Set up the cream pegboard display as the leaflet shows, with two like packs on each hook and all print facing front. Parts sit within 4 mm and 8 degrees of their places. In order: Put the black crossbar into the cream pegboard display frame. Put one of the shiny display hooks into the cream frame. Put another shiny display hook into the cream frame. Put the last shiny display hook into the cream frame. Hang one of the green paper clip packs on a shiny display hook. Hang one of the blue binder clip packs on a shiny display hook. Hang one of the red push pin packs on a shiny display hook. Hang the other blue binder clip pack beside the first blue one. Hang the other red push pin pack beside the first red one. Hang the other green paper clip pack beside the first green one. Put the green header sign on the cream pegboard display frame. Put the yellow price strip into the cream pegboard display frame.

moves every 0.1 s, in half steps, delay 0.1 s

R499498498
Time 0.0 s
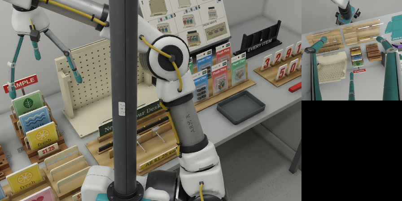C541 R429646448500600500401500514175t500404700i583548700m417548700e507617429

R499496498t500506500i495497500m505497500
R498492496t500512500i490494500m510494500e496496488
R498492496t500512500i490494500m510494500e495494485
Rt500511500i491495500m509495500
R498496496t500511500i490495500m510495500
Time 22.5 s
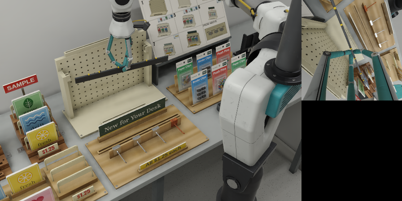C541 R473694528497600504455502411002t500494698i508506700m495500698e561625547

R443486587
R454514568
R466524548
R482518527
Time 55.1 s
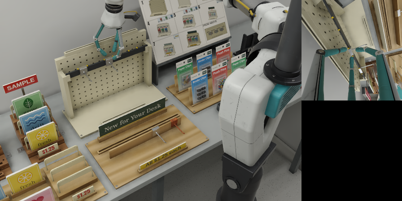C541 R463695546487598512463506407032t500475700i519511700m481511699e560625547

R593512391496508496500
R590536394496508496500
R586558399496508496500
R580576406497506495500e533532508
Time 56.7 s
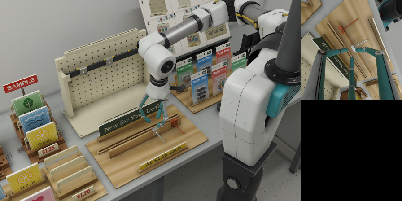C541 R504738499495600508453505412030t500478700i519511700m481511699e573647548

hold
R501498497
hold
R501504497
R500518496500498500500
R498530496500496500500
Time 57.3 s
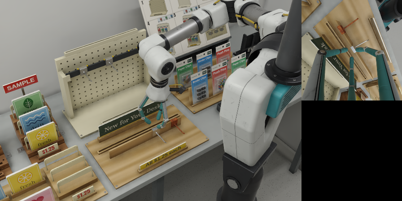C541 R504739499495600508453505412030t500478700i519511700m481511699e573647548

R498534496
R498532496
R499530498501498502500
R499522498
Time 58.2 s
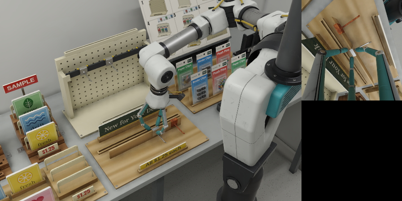C541 R503747499494599508455505411030t500478700i519511700m481511699e573651547

hold
Rt500505500i495497500m504498500
Rt500505500i495497500m504498500
Rt500505500i495497500m504498500
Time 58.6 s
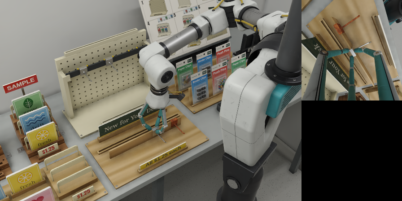C541 R503747499494599508455505411020t500484700i514508700m485508699e573651547

Rt500505500i499500499m504498500
Rt500506500i500500499m504497500
Rt500506500m500500499
Rt500504498i493495498m504498498
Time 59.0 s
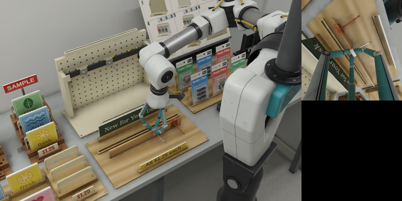C541 R503747499494599508455505411014t500489700i514509700m489506700e573651547

Rt500509495i485491494m512494495
Rt500515493i478487491m519489492
R501498497t500515494i477486490m518490492
hold
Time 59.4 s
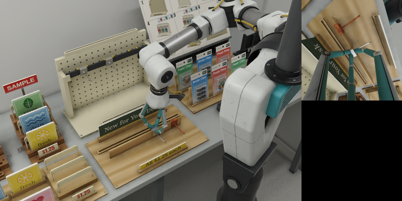C541 R503748499494599508455505411006t500492698i513508699m495500697e573651547

hold
R501480497e503482505
R501462497
R500438496
R499422498
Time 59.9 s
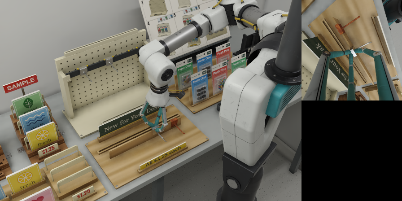C541 R503746500494600508455505411006t500492698i513508699m495500697e573650547

R497402504t500508497i484489494m508498497
R496384513501500502500t500510496i482487493m510497496
R493374530t500508497i486487494m509499497
R490374552504500503500e537434515
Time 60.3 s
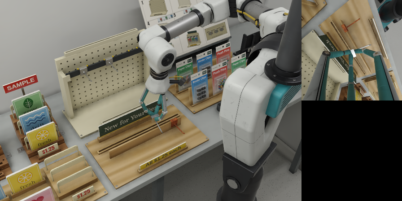C541 R503729501494599508455505411006t500493698i511510700m495499696e574643549

R486384574e543436514
R482396594504500503500e551442512
R481406604
R479410609504498503500
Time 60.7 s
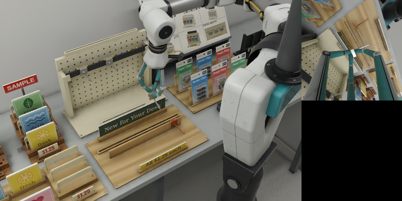C541 R500711513492599510455505411006t500492698i512509700m495500696e580633551

R479414609
R475416611504498503500
R472422615504500503500
R466430615i486486493m510500497
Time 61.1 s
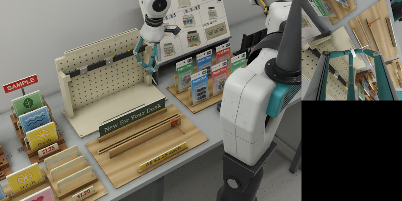C541 R497697532491599511456506410006t500492698i512509700m495500696e586627552

R460450612504500503500
R455470606504500503500
R449492599
R448506589504500503500
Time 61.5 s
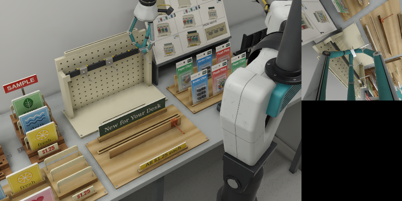C541 R490690550490599512456506411006t500492698i512509700m495500696e586624552

R455512572
R463512552504500503500t500509497i485486493m510499497
R479506530t500508497i486486493m509500497e486498498
R490502512
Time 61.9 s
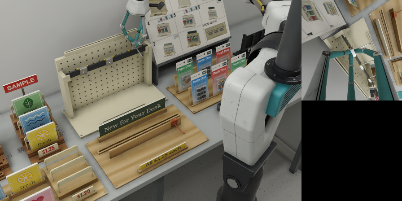C541 R483692563489599512456506411006t500492698i512509700m495500697e580625552

hold
hold
hold
R501508497503496501500
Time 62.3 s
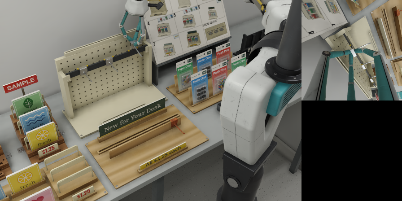C541 R482692564489598513456507411006t500492698i513508700m495500696e579624551

R499516498502492504500
R498522501503490505500
R495520507502490504500
R491516509
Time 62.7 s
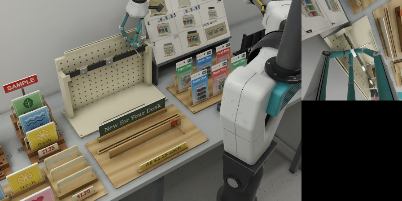C541 R482694564487598514458507409006t500492698i513508700m495500696e580625552

R491514509501496502500
R494518505
R497524504t500509497i483486492m510499497
R500528500t500510496i480485491m512496495
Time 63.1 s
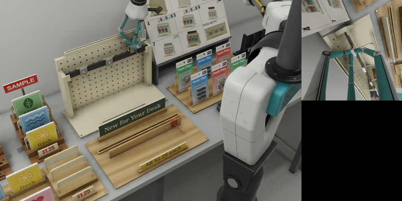C541 R481698566485598513461507408006t500492698i513508700m495500697e580627552

R500528500t500512495i479484490m514495494
R499520498t500513495i478483490
hold
Ri478484490
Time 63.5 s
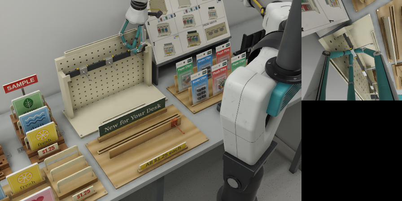C541 R481702566485598513461507408006t500493698i513508699m495500697e580629552

hold
hold
R501498497500500500500
hold
hold
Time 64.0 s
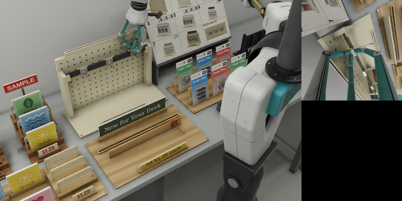C541 R481702566485598513461507408006t500493698i513508699m495500697e580629552

hold
Rt500507498i487490495m509497497
Rt500501500i498498500m502499500
Rt500499500i501500500m499500500
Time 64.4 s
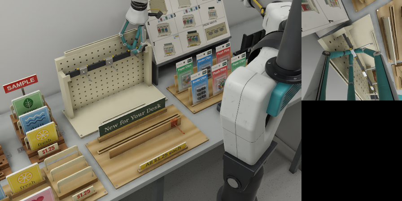C541 R481702566485598513462506408006t500493698i513508699m495500697e580629552

Rt500499500i501501500m499501500
Rt500498499i501500499m498502499
Rt500498500i501501500m498502500
Rt500491500i506503500m491506501
